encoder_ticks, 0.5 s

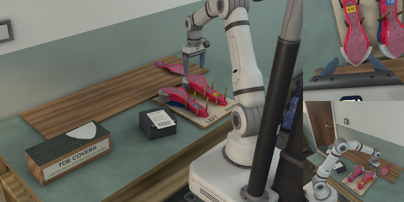R joints 28 30 94 -2 62 -22, 537 -256 114, -9 2 -100, 8 100 1, 94. Torso joints 429. Base. Camera -419 921 833, 63 -59 -51, -68 -73 1
2361,2385,3114,2027,2750,1800,94,429,0,0,2048

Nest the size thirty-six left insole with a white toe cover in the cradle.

2345,2564,2811,2048,2766,1695,94,429,0,0,2048
